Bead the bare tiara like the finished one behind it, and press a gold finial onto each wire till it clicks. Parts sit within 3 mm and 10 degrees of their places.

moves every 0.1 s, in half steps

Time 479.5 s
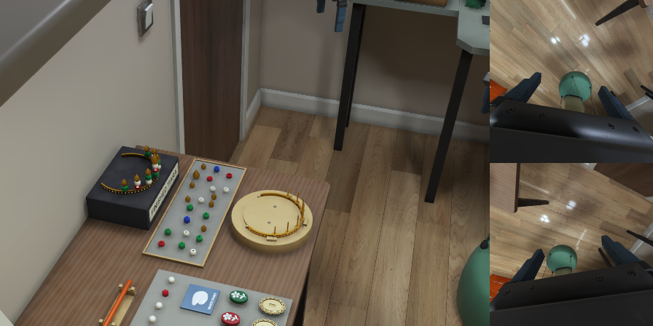C538 R563705670500600500469500595110e628668777 L647709551500600500468500595110e731669459

R503496499 L503498499
hold
B503501500
B506502500
B508503500
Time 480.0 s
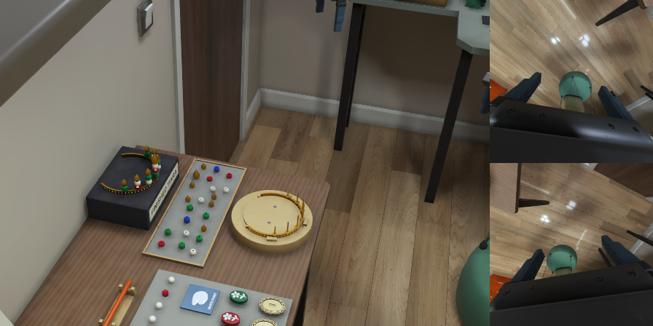C538 R562705669500600500469500595110e627668776 L646708551500600500468500595110e730669458

R501500498 B510503500
B514504500
B516505500
B518506499
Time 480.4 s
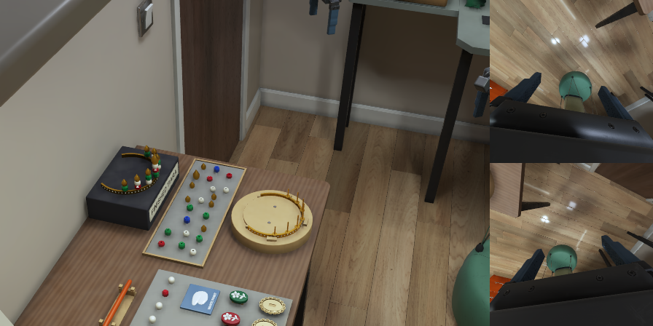C538 R557705665500600500469500595110e623668773 L641709547500600500468500595110e725669455

B521506499
B523507500
B526508500
B527509500
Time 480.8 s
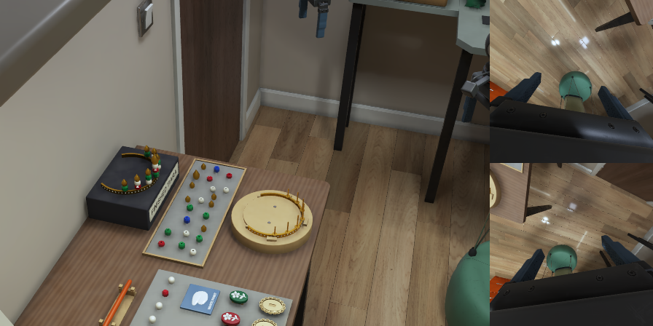C538 R549705660500600500469500595110e615668768 L632709541500600500469500595110e717669449

L503498499 B529509500
B531509500
B533510499
B534511499
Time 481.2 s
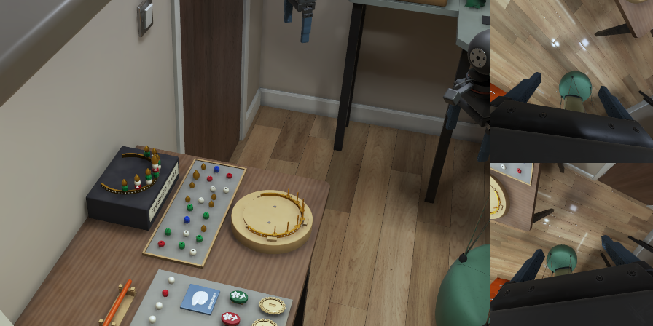C538 R539705653500600500469500595110e605668760 L623709535500600500469500595110e706669442

B535511499
B534510500
B535511500
B536512500
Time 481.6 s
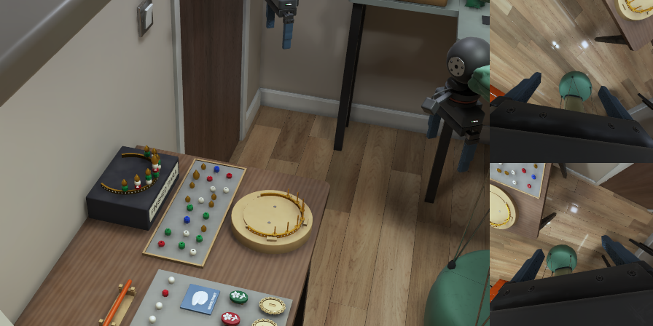C538 R525705644500600500469500595110e593668752 L609708525500600500469500595110e694669433

B537512499
B537511499
B537511499
B536511500
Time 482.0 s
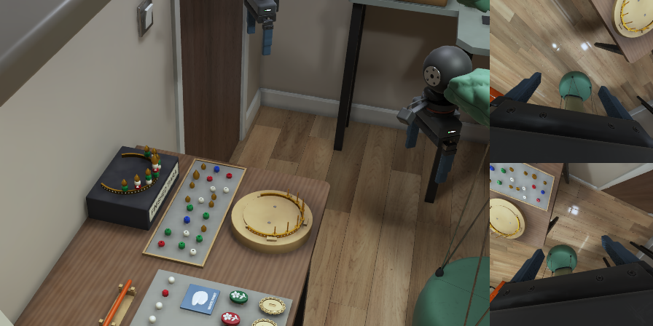C538 R512705635500600500469500595110e580668743 L595709516500600500469500595110e680669424

B536511500
B535511500
B533510499
B532510499
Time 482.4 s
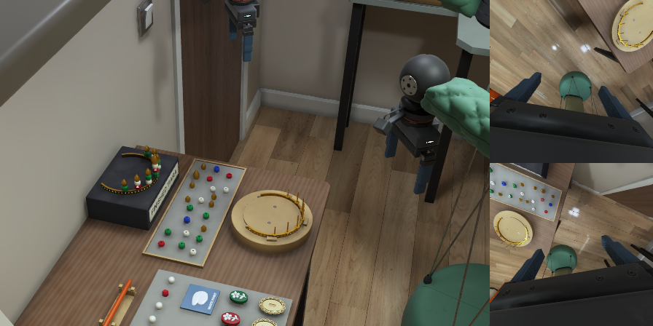C538 R502705627500600500469500595110e568668734 L585709509500600500469500595110e668669415

B532510500
B529509500
B528509499
B526508499
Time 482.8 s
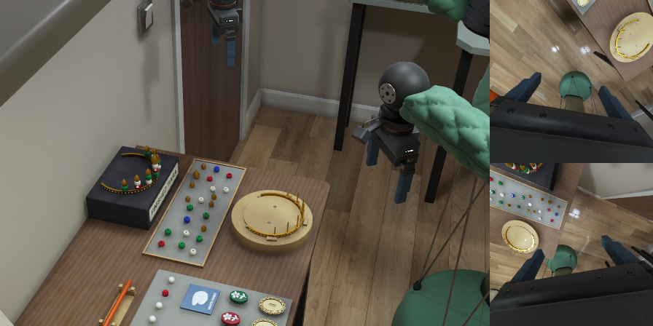C538 R490705620500600500469500595110e558668727 L573709501500600500469500595110e657669408

B524507500
B522507500
B520506500
B517505500
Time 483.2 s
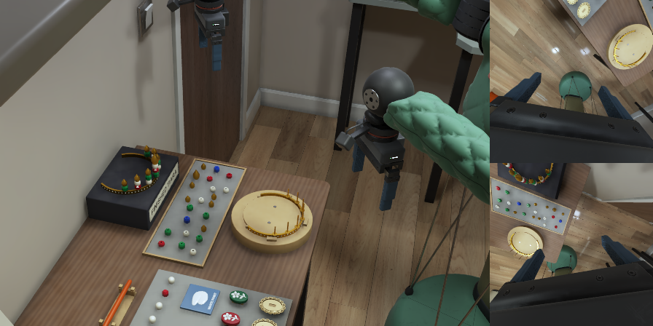C538 R483705614500600500469500595110e550668722 L565709495500600500469500595110e649669402

B514504500
B512504499
B509503500
B506502500
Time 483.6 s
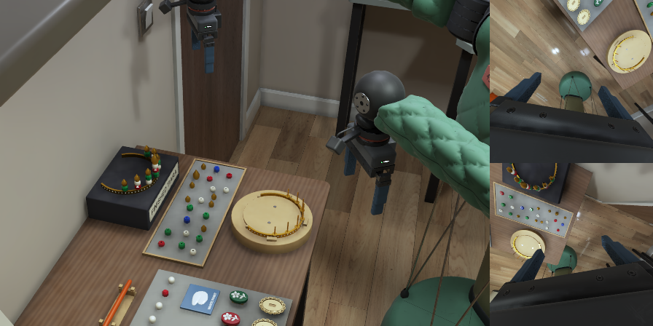C538 R479705612500600500469500595110e546668719 L562709493500600500469500595110e645669399

B503501500
hold
hold
hold
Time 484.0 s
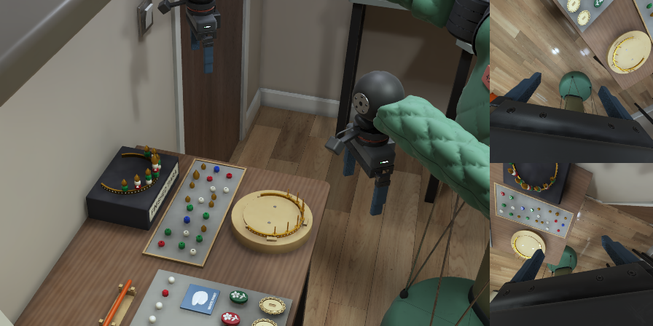C538 R479705612500600500469500595110e545668718 L561708493500600500469500595110e644669399

hold
hold
R504516484500502500460
R505536465500504500460
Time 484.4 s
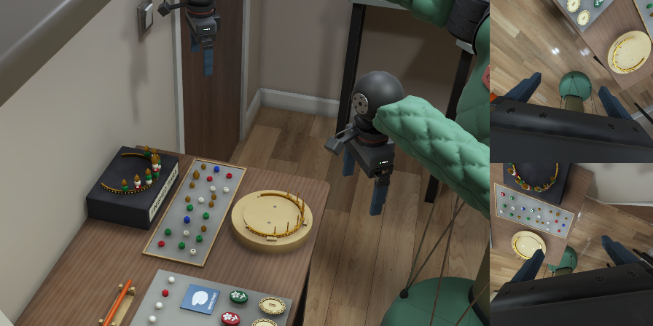C538 R479707610500600500470500595108e544669718 L561709493500600500469500595110e644669399

R507558447500506500460
R507570436500506500460
R509578430499508502460
R509578430499508502460e462528439
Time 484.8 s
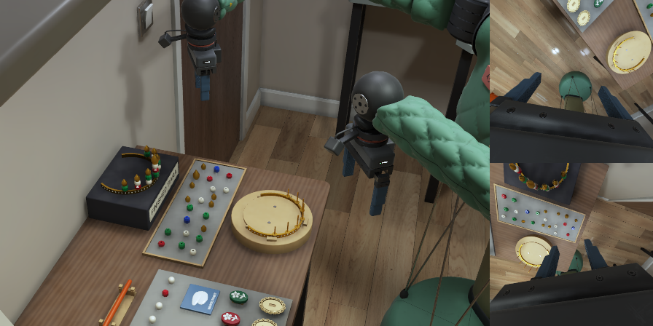C538 R479720599500600500474500597049e539674710 L561709492500600500469500595110e644669399

R509578430499508502476e463528437
R509576430500508500500e465530436
R509580430500508500500
R506578431500508500500
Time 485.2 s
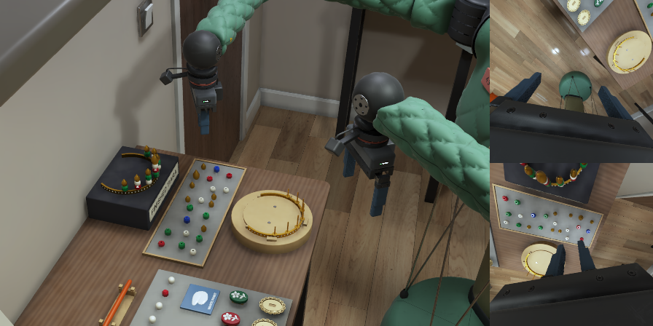C538 R481739582500600501481499598025e533679700 L561709492500600500469500595110e644670399

R507576429499508502500
R508580432499508502500
R508580432498508499500
R507580434498508499500
